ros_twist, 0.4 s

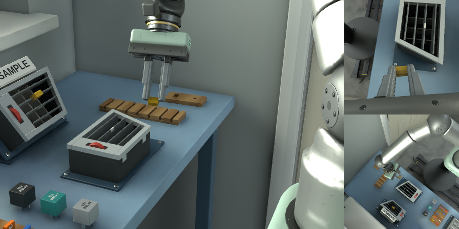R 435 -289 92, -10 50 -86, 98 19 0, 19. Base. Camera 40 609 487, 34 -85 -41, -93 -38 2

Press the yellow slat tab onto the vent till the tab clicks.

twist: {linear: {x: 0.017, y: 0.045, z: 0.006}, angular: {x: -0.38, y: -0.12, z: 0.56}}
gripper: {position: 0.000}
cmd_vel: {linear: {x: 0.000, y: 0.000}, angular: {z: 0.000}}
